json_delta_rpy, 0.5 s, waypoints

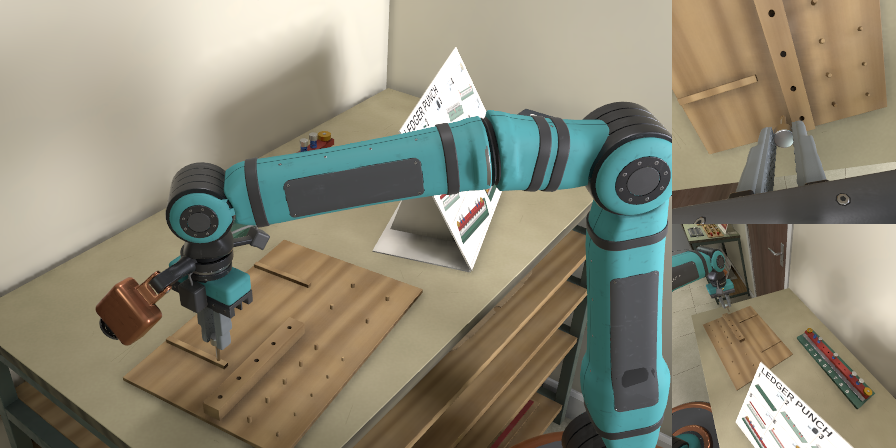R 530 446 120, 0 0 -100, -100 -7 0, 17. Base. Camera -144 1001 878, 53 -65 -55, -78 -63 0

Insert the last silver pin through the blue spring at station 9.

{"arm": {"position": {"x": 146.9, "y": -155.1, "z": 43.1}, "rotation": {"roll": -0.3, "pitch": 0.0, "yaw": 0.0}, "grip": 0.00}, "base": {"forward": 0.0, "left": -0.1, "turn_left": 0.0}}
